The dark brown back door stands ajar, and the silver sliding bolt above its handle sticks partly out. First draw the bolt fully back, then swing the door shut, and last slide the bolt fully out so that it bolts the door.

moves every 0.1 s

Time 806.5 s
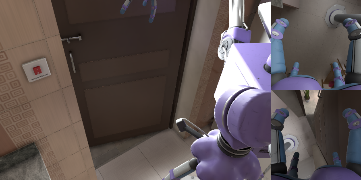C544 R502618529459591505550519584195t500390679i609500679m500609679r391500679 L549633307500600500496500600195t500610679i610500679m500390679r390500679

hold
R493504498500498500500
R483510495499496499500
R471517491497493499500
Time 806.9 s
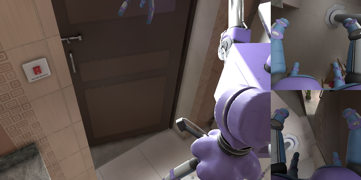C544 R497621527460591502547519586195t500390679i609500679m500609679r391500679 L549633307500600500496500600195t500610679i610500679m500390679r390500679

R461522489494491500500
R457525488492490503500
R456528488491490505500
R457529489490491507500
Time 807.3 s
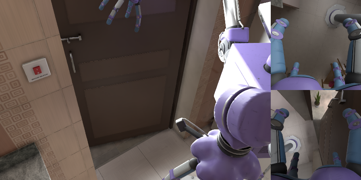C544 R480632521458590486534530589195t500390679i609500679m500609679r391500679 L549633307500600500496500600195t500610679i610500679m500390679r390500679

R457530490490491508500
R458531490491492509500
R460533490492493510500
R461534490493494512500
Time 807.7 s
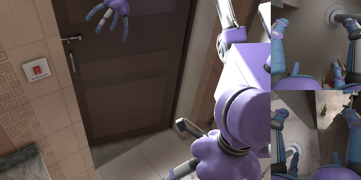C544 R462645516450581470520544588195t500390679i609500679m500609679r391500679 L549633307500600500496500600195t500610679i610500679m500390679r390500679

R463536492493495513500
R466537494495497513500
R469538495496499513500
R473538500497501513500
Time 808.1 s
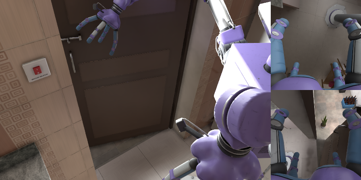C544 R448660513439570462508552585195t500390679i609500679m500609679r391500679 L549633307500600500496500600195t500610679i610500679m500390679r390500679

R477539507496504513500
R484535513496505511500
R490528517497506509500
R495517514498504506500
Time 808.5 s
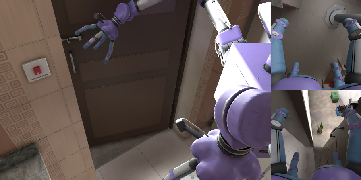C544 R441672519427559464506557582195t500390679i609500679m500609679r391500679 L548633307500600500496500600195t500610679i610500679m500390679r390500679

R498508507499502503500
hold
hold
hold
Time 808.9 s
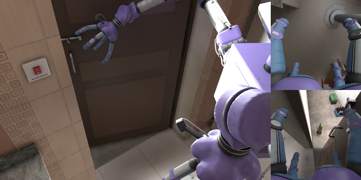C544 R441673520426557464506558581195t500390679i609500679m500609679r391500679 L549633307500600500496500600195t500610679i610500679m500390679r390500679

R491501500
R481503499
R474506498
R473509498500501500500
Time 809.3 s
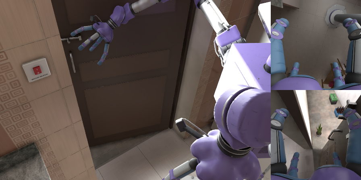C544 R433675519427558464506558581195t500390679i609500679m500609679r391500679 L549633307500600500496500600195t500610679i610500679m500390679r390500679

R475511498
R479512499
R486512499
R492512500
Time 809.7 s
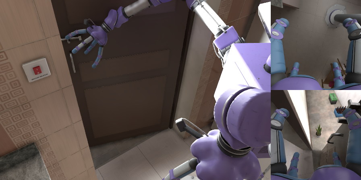C544 R425680519426558464506558581195t500390679i609500679m500609679r391500679 L548633307500600500496500600195t500610679i610500679m500390679r390500679

R497511500
R499510500
R500508500
R500507500
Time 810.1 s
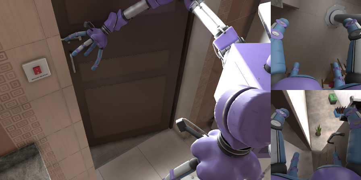C544 R424684519426557465506558581195t500390679i613498678m500609679r391500679 L549633307500600500496500600195t500610679i610500679m500390679r390500679

Ri497502501
Ri495503502
Ri494504503
Ri493505503
Ri492505503
R503503501i492505503
R507503502i491505503
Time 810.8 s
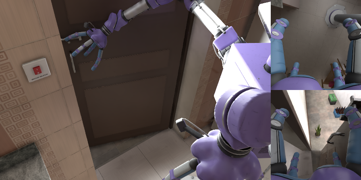C544 R425684519426557465505557582195t500390679i613498678m500609679r391500679 L549633307500600500496500600195t500610679i610500679m500390679r390500679

R511503503i491506503
R514503503i490506503
R514503503i490507504
R512503503i489506504
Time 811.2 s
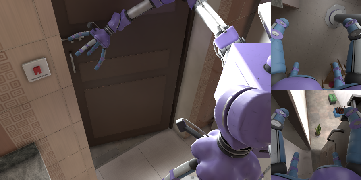C544 R429684520425557465505557582195t500390679i613499677m500609679r391500679 L549633307500600500496500600195t500610679i610500679m500390679r390500679

R508503502i488506504
Ri487507504
Ri486507505
R502503501498501499500i484508505
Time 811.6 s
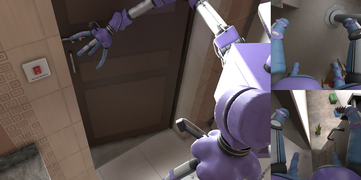C544 R431684520426557465504557582195t500390679i614498677m500609679r391500679 L549633307500600500496500600195t500610679i610500679m500390679r390500679

R502503501
Ri483509505
R503503500i483509505
R503503497i482509505
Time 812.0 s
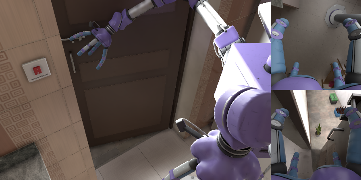C544 R431684520426557464504557582195t500390679i613499677m500609679r391500679 L548633307500600500496500600195t500610679i610500679m500390679r390500679

R504503494498501499500i482510506
R506503490498500499500i481510506
R510504486498499499500
R513504482498498499500i480508506
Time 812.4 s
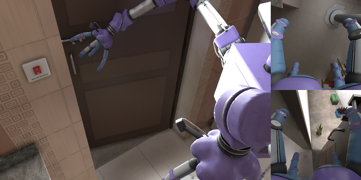C544 R433684516427557463502557582195t500390679i614502677m500609679r391500679 L548633307500600500496500600195t500610679i610500679m500390679r390500679

R515504479498497499500i478506506
R518504476498496498500
R520505474498496498500i477506506
R521505472498495499500i477506506
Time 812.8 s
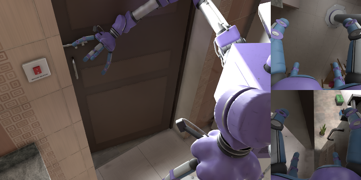C544 R440684506430557458496556582195t500390679i612500678m500609679r391500679 L549633307500600500496500600195t500610679i610500679m500390679r390500679

R522505471498495499500i477507506
R524504471498495498500i477508506
R525504471498495498500
R525504472498495498500i478509506
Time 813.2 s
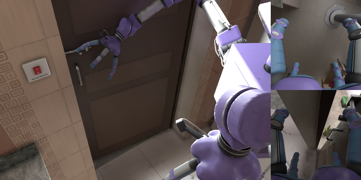C544 R449684494433557452489556582195t500390679i610498678m500609679r391500679 L549633307500600500496500600195t500610679i610500679m500390679r390500679

R525504473497495497500
R524504475497496497500i478510506
R523504477497496498500i478511506
R522504479498496498500i479512506
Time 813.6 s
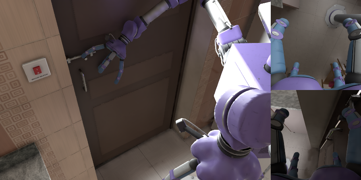C544 R458684483437557447482556581195t500390679i609497679m500609679r391500679 L549633307500600500496500600195t500610679i610500679m500390679r390500679

R520504481498497497500i479513506
R518504484497498497500
R515504488497498497500i479514505
R511505492i480515505
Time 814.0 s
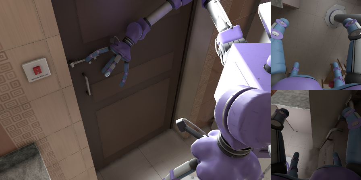C544 R464684477440557444478556580195t500390679i611499679m500609679r391500679 L548633307500600500496500600195t500610679i610500679m500390679r390500679

R507504494
R506504496
Ri474510506
R503504499498501498500
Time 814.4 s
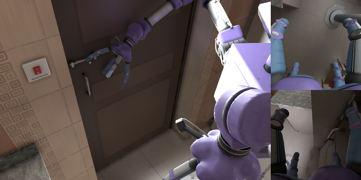C544 R465684476441557443478556580195t500390679i615503677m500609679r391500679 L548633307500600500496500600195t500610679i610500679m500390679r390500679

Ri471509507
Ri471508507
Ri470507507
R503501500i469507507
R503495502i469506508
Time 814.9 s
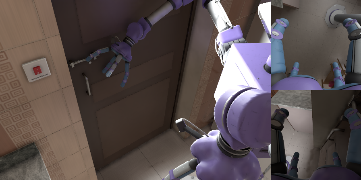C544 R465683477441557443478556580195t500390679i611502678m500609679r391500679 L548633307500600500496500600195t500610679i610500679m500390679r390500679

R506494505i469506507
R508497506
R510501507i480505504
R510506507499501497500i487504503
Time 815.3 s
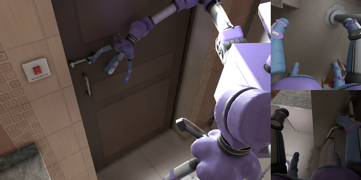C544 R469681479440557443479557579195t500390679i587507684m500609679r391500679 L548633307500600500496500600195t500610679i610500679m500390679r390500679

R508510508i508498499
R505510506i521494496
R501508502i521494495
R497504498i514496496
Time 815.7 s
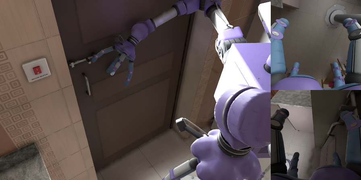C544 R470685481441557443480558579195t500390679i605501681m500609679r391500679 L549633307500600500496500600195t500610679i610500679m500390679r390500679

R494502495
R492501493
R491501492
R491500492i501500499
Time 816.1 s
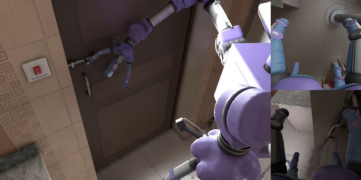C544 R467685478441557444481558579195t500390679i610500679m500609679r391500679 L549633307500600500496500600195t500610679i610500679m500390679r390500679

R491500492
R490500491
R491500492i500499500
R493500493
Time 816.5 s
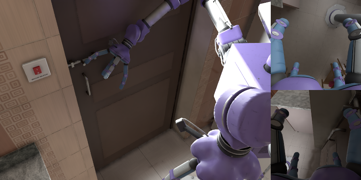C544 R463685475441557444481558579195t500390679i611501678m500609679r391500679 L548633307500600500496500600195t500610679i610500679m500390679r390500679

hold
hold
R499500499i499499501
Ri498499501
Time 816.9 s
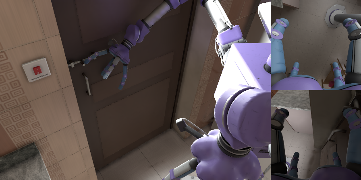C544 R463685474440557444481558579195t500390679i610501679m500609679r391500679 L549633307500600500496500600195t500610679i610500679m500390679r390500679

hold
R501501500
R505501502500498499500i499498501
R509500504500496499500
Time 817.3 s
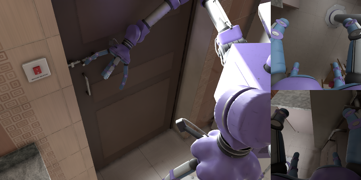C544 R464685475441557443480558579195t500390679i610499679m500609679r391500679 L549633307500600500496500600195t500610679i610500679m500390679r390500679

R513499506500495499500i499500500
R516499506500494500500i500501500
R519500506500493500500
R522500506500490500500
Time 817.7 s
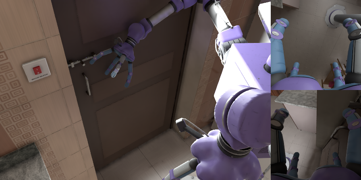C544 R471685477446557438472558577195t500390679i610500679m500609679r391500679 L548633307500600500496500600195t500610679i610500679m500390679r390500679

R524500507500487499500
R524501506500486499500
R522501505500486499500
R518501503500489500500
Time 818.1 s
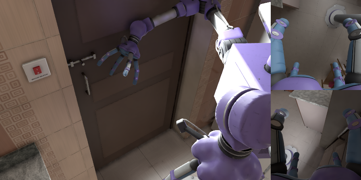C544 R482685477460557428458558570195t500390679i610500679m500610679r390500679 L549633307500600500496500600195t500610679i610500679m500390679r390500679

R511500504500492500500
hold
R498502509500499499500 L498499503
R495502510
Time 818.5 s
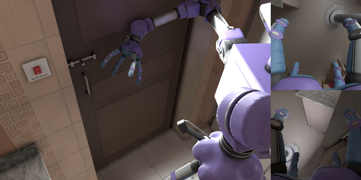C544 R485685476464557426453557567195t500390679i610500679m500610679r390500679 L549633306500600500496500600195t500610679i610500679m500390679r390500679

hold
R498502504500500500500
hold
hold
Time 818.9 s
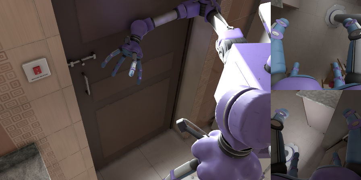C544 R485685476465557426453557567195t500390679i610500679m500610679r390500679 L549633307500600500497500600195t500610679i610500679m500390679r390500679

L499500502
hold
R501502499
R503502496
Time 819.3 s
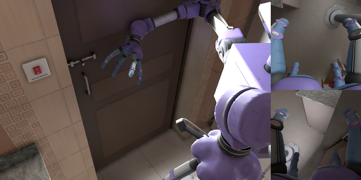C544 R485685476465557426453558567195t500390679i610500679m500610679r390500679 L548633308500600500496500600195t500610679i610500679m500390679r390500679

R505500493
R504499493
hold
hold
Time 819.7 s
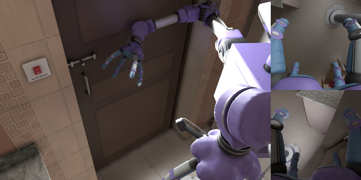C544 R486685474465557426453557567195t500390679i610500679m500610679r390500679 L549633308500600500496500600195t500610679i610500679m500390679r390500679

hold
hold
R500500495
R500500489
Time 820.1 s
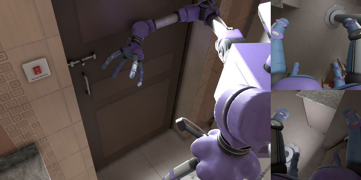C544 R487685472464557426453558567195t500390679i610500679m500610679r390500679 L549633308500600500496500600195t500610679i610500679m500390679r390500679

R499500486
R498500487
R498500487 L500500500
R499500482
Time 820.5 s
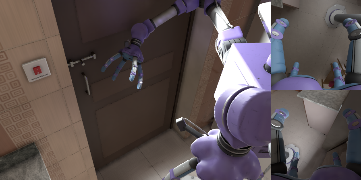C544 R486685467465557426453558567195t500390679i610500679m500610679r390500679 L549633308500600500496500600195t500610679i610500679m500390679r390500679

R499500477
R499500484
hold
hold
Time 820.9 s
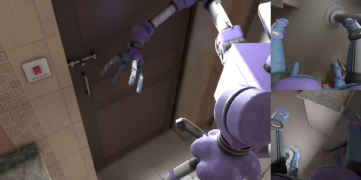C544 R486685461465558426453557567195t500390679i610500679m500610679r390500679 L549633307500600500496500600195t500610679i610500679m500390679r390500679

R500500500
hold
hold
hold
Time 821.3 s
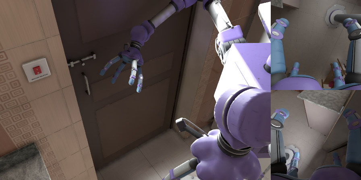C544 R486685461464557426453557567195t500390679i610500679m500610679r390500679 L548633307500600500496500600195t500610679i610500679m500390679r390500679

hold
hold
hold
hold
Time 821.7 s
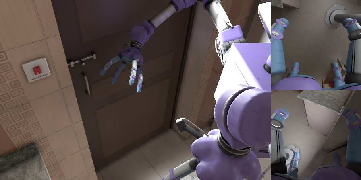C544 R486685461464557426453557567195t500390679i610500679m500610679r390500679 L548633307500600500496500600195t500610679i610500679m500390679r390500679

hold
hold
hold
hold
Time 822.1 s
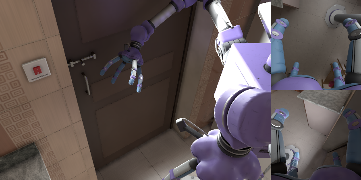C544 R486685461464557426453557567195t500390679i610500679m500610679r390500679 L548633307500600500496500600195t500610679i610500679m500390679r390500679

done
